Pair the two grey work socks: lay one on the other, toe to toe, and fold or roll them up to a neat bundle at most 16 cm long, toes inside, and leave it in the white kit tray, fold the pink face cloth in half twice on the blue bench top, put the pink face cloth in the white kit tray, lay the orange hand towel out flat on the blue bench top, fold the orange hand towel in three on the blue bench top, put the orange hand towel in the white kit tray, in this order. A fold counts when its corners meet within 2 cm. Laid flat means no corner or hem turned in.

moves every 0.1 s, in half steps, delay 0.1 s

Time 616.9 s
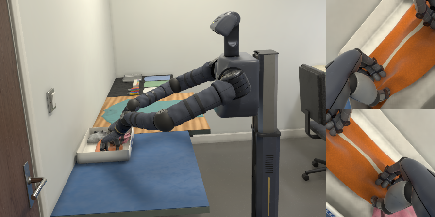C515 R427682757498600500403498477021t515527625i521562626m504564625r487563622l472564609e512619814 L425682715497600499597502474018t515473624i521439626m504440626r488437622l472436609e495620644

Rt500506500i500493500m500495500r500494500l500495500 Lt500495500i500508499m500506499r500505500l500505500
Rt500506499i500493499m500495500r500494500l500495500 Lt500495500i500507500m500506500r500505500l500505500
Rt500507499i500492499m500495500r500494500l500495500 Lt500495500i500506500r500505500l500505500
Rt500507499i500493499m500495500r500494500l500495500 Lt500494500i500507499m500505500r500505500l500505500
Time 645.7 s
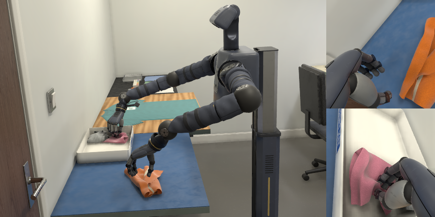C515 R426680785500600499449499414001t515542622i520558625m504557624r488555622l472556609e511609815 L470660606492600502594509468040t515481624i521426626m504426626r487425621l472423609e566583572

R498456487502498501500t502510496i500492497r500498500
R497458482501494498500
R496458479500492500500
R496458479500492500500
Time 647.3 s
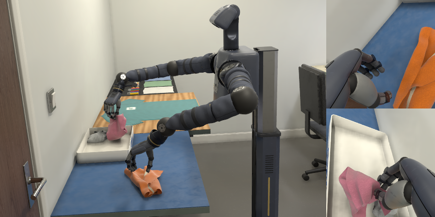C515 R426646774500600499442499419001t515542622i521558625m504557624r488553622l472555609e512593823 L468659617491599504593510466040t515481624i521426626m504426626r487425621l472423609e561585572

R514454499501534498500 L474498564502510504500
R514458499500534500500e522462527 L474500564501512505500
R514458499500536500500e517462522 L473500563503512506500
R514458499501536498500 L474500561503510506500e455516513
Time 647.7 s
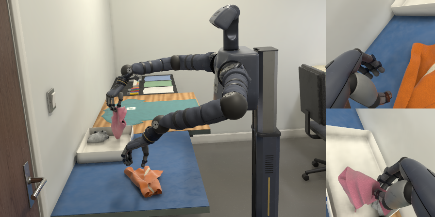C515 R430637774500600499422499437001t515542622i521557625m504557624r488553622l472555609e517586829 L462659631487599507590514458040t515481624i521426626m504426626r487425621l472423609e552591574

R513460501501534498500t502510497 L476500558501510505500e457512514
R511468502501528498500e509486508 L479498548502508504500e475508506
R509478501501520498500m501496499e506496506 L486502536502506501500e475518511
R505488499500510500500l500499500 L491500520e485510505
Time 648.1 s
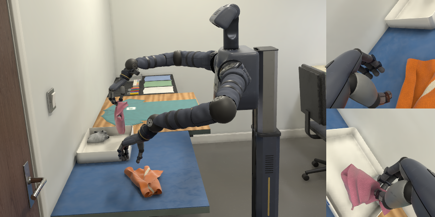C515 R432630774500600500411500455001t515542622i521557625m504557625r488553622l472555609e519581830 L457659642485599509587517453040t515481624i521426626m504426626r487425621l472423609e544593577

Rt502511496
Ri500492498r500499499
R500498500
Rm500495498
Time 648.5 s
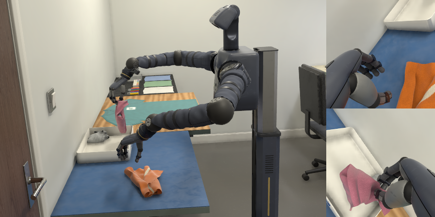C515 R432629774500600500410500456000t515542623i521557625m505557625r488553621l472554609e519581831 L457659643485599509587517453040t515481624i521426626m504426626r487425621l472423609e544594577

Ri499491497r500499500l500499500
R500498500 L500498500
R500488500t502512496e500486500 L500488500e500488500
R500474500e500470500 L500472500e500472500
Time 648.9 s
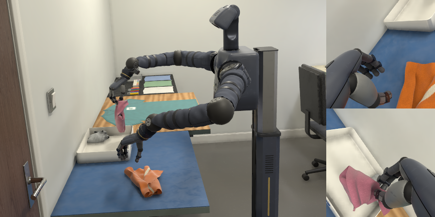C515 R432628774500600500410500456000t515541623i521557625m504556625r487552622l472554609e519580831 L457658643486599509587517453040t515481624i521426626m504426626r487425621l472423609e544593577

R500460500e500460500 L500458500e500462500
R501450498m500495498r500499500e500458500 L500450500e503458499
R501450498t502512495i500490497e500456500 L500450500e503456499
R500452500l500499500e500456500 L501454498e501454498
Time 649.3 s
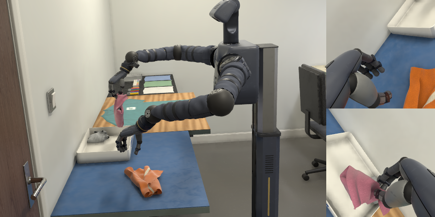C515 R432618774500600500410500456000t515542623i521557626m504556625r487552622l472553609e519571831 L457647643485599509586517453040t515481624i521426626m504426626r487425621l472423609e544584577

R502464501t502513495e500464500 L500464500e500462500
R502464501m500495498r500499500e500464500 L500464500e500464500
R500464500e500462500 L500464500e500464500
R500466500e500464500 L500466500e500464500
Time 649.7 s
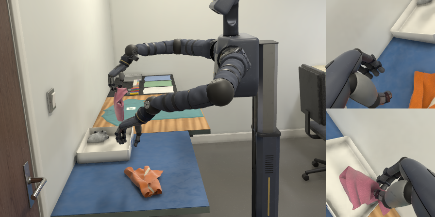C515 R432609774500600500410500456000t515541623i522556626m504556625r487551622l472553609e519562831 L457639643485599509587517453040t515481624i521426626m504426626r487425621l472423609e544575577

R500470500m500495498e500466500 L502470501e499464502
R500480500e500472500 L502480501e499472502
hold
hold
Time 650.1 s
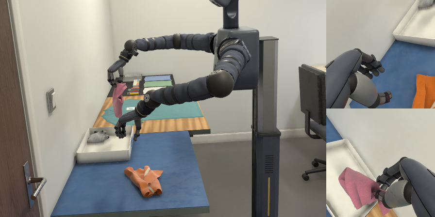C515 R432605774500600500410500456000t515541623i522556626m504556625r487551622l472553609e519557831 L457634643485599509587517453040t515481624i521426626m504426626r487425621l472423609e544569577

Rm501495498
hold
hold
B499500500
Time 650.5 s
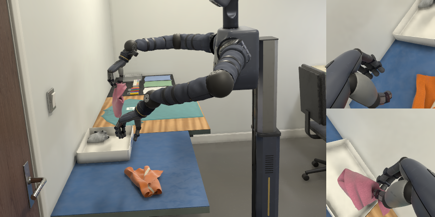C515 R432605774500600500410500456000t515541623i522556626m504556625r487551622l472553609e519557831 L457635643485599509587517453040t515481624i521426626m504426626r487425621l472423609e544570577

B491500500
L500500500 B478500501
B465500505
B454499510
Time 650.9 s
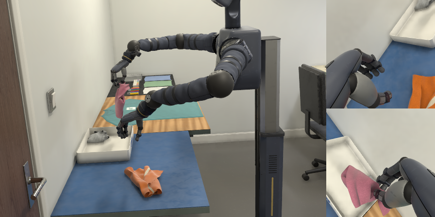C515 R440606776501600500410501457000t515541623i522556626m504556625r487551622l472553609e530557831 L463635645486599509586516451040t515481624i521426626m504426626r487425621l472423609e550570578

B446499510
L506496497501500503500 B441498509
B441498507
B444498505
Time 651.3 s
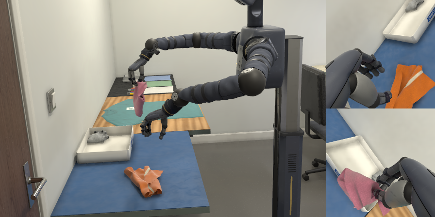C515 R466605773500600500410500456000t515541623i522556626m504556625r487551622l472553609e553557830 L491634642485598509586518453040t515481624i521426626m504426626r487425621l472423609e577570577

B452498503
B462498502
B475498500
B489498499
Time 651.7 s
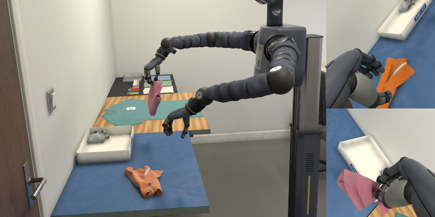C515 R484604772500600500411500455000t515541623i522556626m504556625r487551622l472553609e569557829 L509634641484598509587518453040t515481624i521426626m504426626r487425621l472423609e596570576

Rr500499500
hold
hold
hold
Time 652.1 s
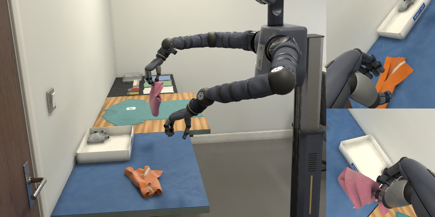C515 R482606772501600500411500455000t515541623i522556626m504556625r487550622l472553609e570557829 L508635642485598509587517453040t515481624i521426626m504426626r487425621l472423609e596570576

hold
hold
hold
hold
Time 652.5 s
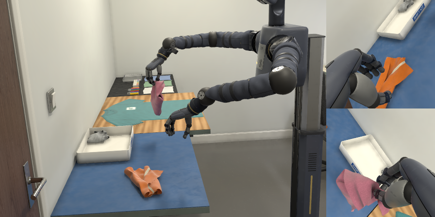C515 R483605772500600500411500455000t515541623i522556626m504556625r487550622l472553609e570557829 L508634642485598509586518453040t515481624i521426626m504426626r487425621l472423609e596570576

hold
B500500500
L503498502
R512502495500506500500 L503500518502506504500
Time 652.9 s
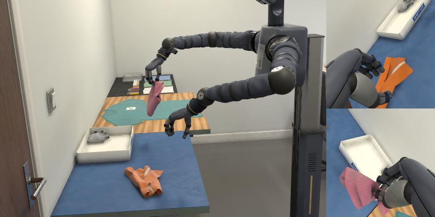C515 R483605772500600500411500455000t515541623i522556626m504556625r487550622l472553609e570557830 L508634642485598509586518453040t515481624i521426626m504426626r487425621l472423609e596570576

R524506491500514500500 L505504540506510506500
R535508488501518498500 L506506557508514510500
R540508487501522498500 L508504565510518511500
R543510486499522497500 L510504566512518512500
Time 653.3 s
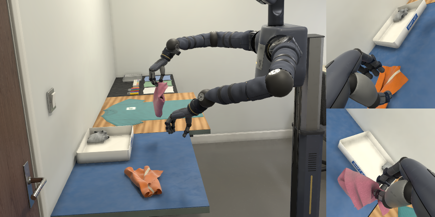C515 R490607770501600500405501468000t515541623i522556626m504556625r487550622l472553609e573557832 L509635653480597516580526445040t515481624i521426626m504426626r487425621l472423609e593573578

R542510483499522497500 L509504568512518512500
R541512485501522498500 L509506568510518511500
R540512487501522498500 L510506566510518511500
R541510485499524497500 L509506568512518512500
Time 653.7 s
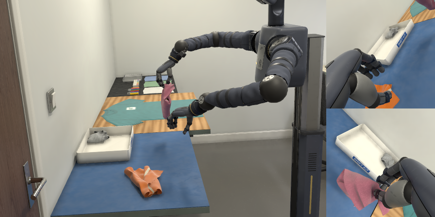C515 R499609767502600500401502484000t515541623i522556626m504556625r487550622l472553609e575558833 L511636669475593527569537438040t515481624i521426626m504426626r487425621l472423609e589579581

R541510485499524497500 L509506568512518512500
R541510485502522497500e495496497 L508506565512518512500
R541510485502522497500 L508506565512518512500
R540510484501522498500 L507506567510518511500
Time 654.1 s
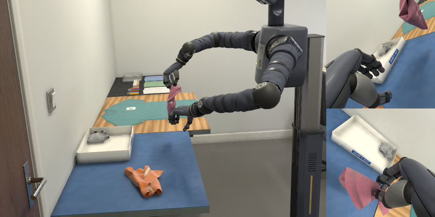C515 R509611763504600500400504502000t515541623i522556626m504556625r487550622l472553609e574558833 L513638684472588539556548433040t515481624i521426626m504426626r487425621l472423609e584586586

R541512485499522497500 L507506567509518512500
R539510486499520497500 L507504560510516511500
R532508489501516498500 L507504551509512508500
R518504492501510498500 L503502530504508505500
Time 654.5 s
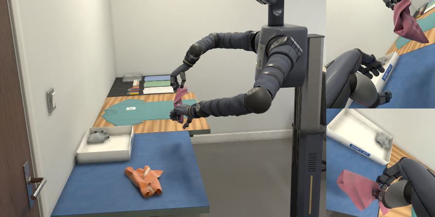C515 R516613761504600499401505516000t515541623i522556626m504556625r487550622l472553609e573559832 L514638696470583547545556430040t515481624i521426626m504426626r487425621l472423609e579590591

R506500497
L500500500
hold
hold
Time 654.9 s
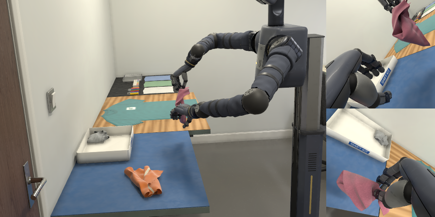C515 R518614760505600499402505519000t515541623i522556626m504556625r487550622l472553609e572559831 L515639699470582549542557430040t515481624i521426626m504426626r487425621l472423609e578591593

hold
R500500500
hold
R500502500 L501498498502500501500
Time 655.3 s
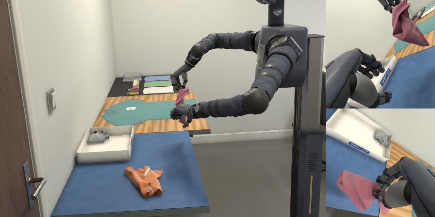C515 R518614760505600499402505518000t515541623i522556626m504556625r487550622l472553609e572559831 L514639699470582549542557430040t515481624i521426626m504426626r487425621l472423609e578591593

R500516500 L506498501503502502500
R498530499 L512496503505504503500
R498538499 L516496505507506504500
R497540501 L516496505507508504500
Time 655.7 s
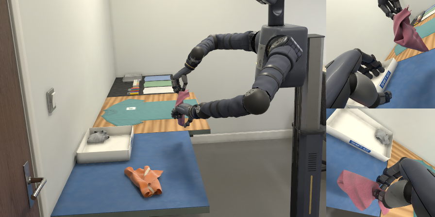C515 R517619760505600499402505518000t515541623i522556626m504556625r487550622l472553609e571562830 L517638700470579553539561431040t515481624i521426626m504426626r487425621l472423609e579591592

R496542500e496512495 L516496505507508504500
R496540500 L516494505508506502500
R498538499 L516494505508506502500
R498534499 L513496505507506504500
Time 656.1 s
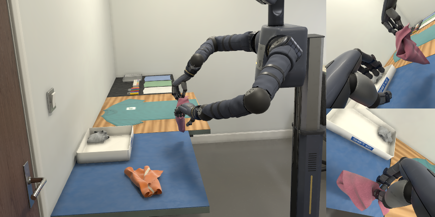C515 R517628760505600499402505518000t515541623i522556626m504556625r487550622l472553609e571565829 L520637701471576559534565432040t515481624i521426626m504426626r487425621l472423609e579590591

R498518499 L507498504505504503500
R500506500
hold
hold
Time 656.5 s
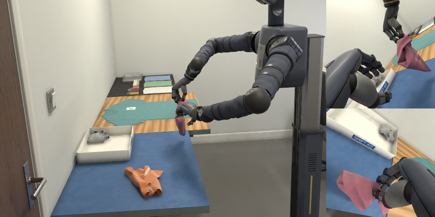C515 R516631760505600499402505518000t515541623i522556626m504556625r487550622l472553609e571566829 L521636701471574561532567433040t515481624i521426626m504426626r487425621l472423609e579590591

hold
hold
hold
hold
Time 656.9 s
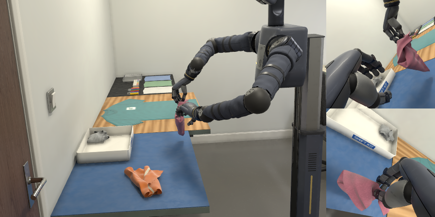C515 R516631760505600499402505518000t515541623i522556626m504556625r487550622l472553609e571566829 L521636701471574561532567433040t515481624i521426626m504426626r487425621l472423609e579590591

hold
hold
hold
hold
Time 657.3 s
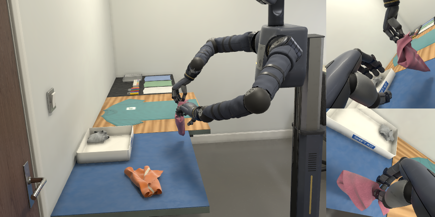C515 R516631760505600499402505518000t515541623i522556626m504556625r487550622l472553609e571566829 L521636701471574561532567433040t515481624i521426626m504426626r487425621l472423609e579590592

hold
R501500491500492500500 L502500489497498498500
R502500480500482500500 L502500476495496497500
R506498471500474500500 L502502464493492496500
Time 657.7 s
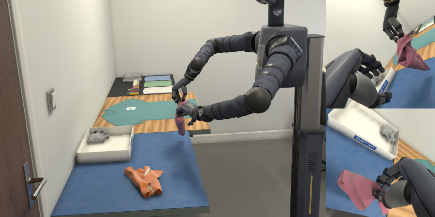C515 R517631758505600499401505512000t515541623i522556626m504556625r487550622l472553609e570566829 L521636699471575559534566433040t515481624i521426626m504426626r487425621l472423609e580589590

R507498465500468500500 L500504456490490494500
R505498459500464500500 L502502453490490494500
R504500461500462500500e489490491 L501502454490490494500
R504500461500462500500 L500504453490490494500
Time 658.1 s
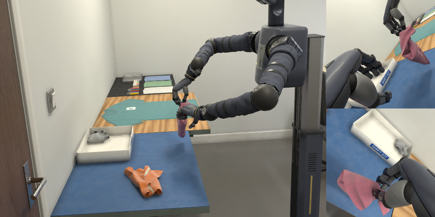C515 R518631750505600501401505489000t515541623i522556626m504556625r487550622l472553609e569566828 L521637690470580552541560431040t515481624i521426626m504426626r487425621l472423609e584586586

R504500461500464500500 L501504454490490494500
R504500461498466499500 L502504453490488494500
R502504464497468501500 L501504454490488494500
R498518471499474502500 L501504459491490495500
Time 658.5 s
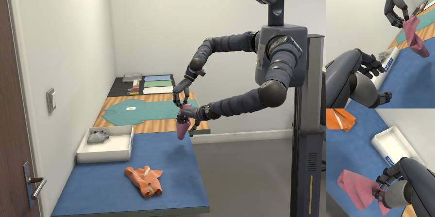C515 R519631741505600502409505460000t515541623i522556626m504556625r487550622l472553609e566565825 L522639678470586541550551430040t515481624i521426626m504426626r487425621l472423609e591581581

R493536477500482500500 L500506465493492496500
R485544478501490498500 L499508469493492496500
R477550475501494498500 L497508473496492495500
R470552473500496500500e473522463 L495510474496494495500
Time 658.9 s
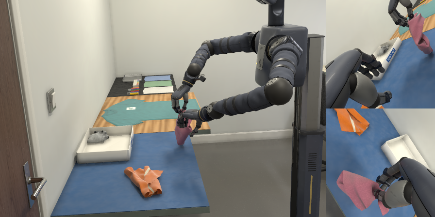C515 R515640736505600504413506451000t515541623i522556626m504556625r487550622l472553609e562570820 L522640671471589536556546432040t515481624i521426626m504426626r487425621l472423609e595579579

R465552468500496500500 L492508474495494497500
R462552466501498498500 L494508475497494498500
R462554466501498498500 L494510475497494498500
R462552466501498498500 L494510475496496495500
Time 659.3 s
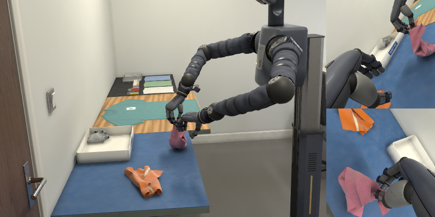C515 R507652729507600504414508449000t515541623i522556626m504556625r487550622l472553609e555575809 L520642665471590532560543433040t515481624i521426626m504426626r487425621l472423609e596578578

R463552464501498498500 L494508475496496495500
R462550466501498498500 L491506476495494497500
R462548466501500498500e479520441 L494508478495494497500
R462544466501500498500 L493506480498496496500
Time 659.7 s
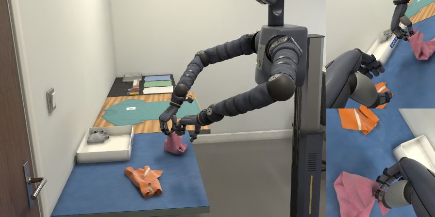C515 R500662722509599505415510448000t515541623i522556626m504556625r487550622l472553609e551580800 L518644660472592528564539434040t515481624i521426626m504426626r487425621l472423609e596576577

R463544464501500498500 L493506480498496496500
R463546464502500497500 L492506479495496497500
R462544466 L495506481496496495500
R466536471 L496504484
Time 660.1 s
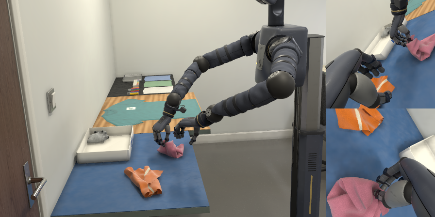C515 R491674713512599507416514448000t515541623i522556626m504555625r487550622l472553609e548587781 L517646655475594524567535435040t515481624i521426626m504426626r487425621l472423609e595573577

R473526475502500501500 L495504488498498499500
R476520477 L498502492
R477516480 L499502495
R486510487500502500500
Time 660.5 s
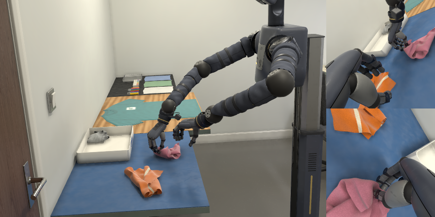C515 R485679708512599508416514448000t515541623i522556626m504555625r487550622l472553609e548591770 L516646653475594523568534435040t515481624i521426626m504426626r487425621l472423609e594572577

hold
hold
hold
hold
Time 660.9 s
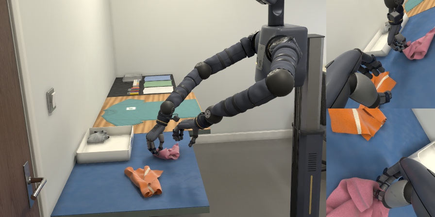C515 R484679707512599508415514449000t515541623i522556626m504555625r487550622l472553609e548591768 L516646653475594523568534435040t515481624i521426626m504426626r487425621l472423609e594572577

hold
Rt501511496i499493497m500497498r500502500l500501500
Rt500499499i499502499m500505499r500508500l499508501
Rt500485501i499512500m500513500r500521501l499517501
Rt500480501i500515500m500513500r500516500l500520500
Rt500481501i500514500m500513500r501509499l501514499
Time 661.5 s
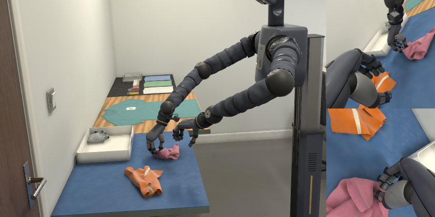C515 R484679707512599508415514449014t515534623i521563625m504563625r487563623l471564610e548591769 L516646653475594523568534435040t515481624i521426626m504426626r487425621l472423609e594572577

Rt500490500i500507500m500507500r500506499l501507499
Rt500497500i500502500m500503500r500505500
hold
hold
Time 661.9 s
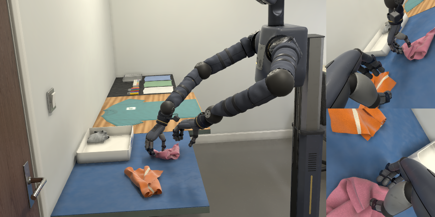C515 R484679707512599508415514449037t515521624i521573625m504573625r488572622l472574609e548591769 L516646653475594523568534435040t515481624i521426626m504426626r487425621l472423609e594572577

hold
R501478503498498503500 L498502508498500499500
R502456504497498505500 L494504515498500496500
R504446509496500507500e490464545 L490504522496500495500
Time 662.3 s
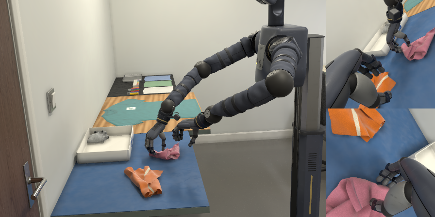C515 R484674708510599507415512448037t515521624i521572625m504572625r487572622l472574609e547589773 L516647654476594523569533435040t515481624i521426626m504426626r487425621l472423609e593573578

R511446516494502506500 L488504525496500495500
R527448537495504504500 L484508532496498495500
R544452556497506505500 L478508541494496494500
R550454569496506507500 L478508545494496494500
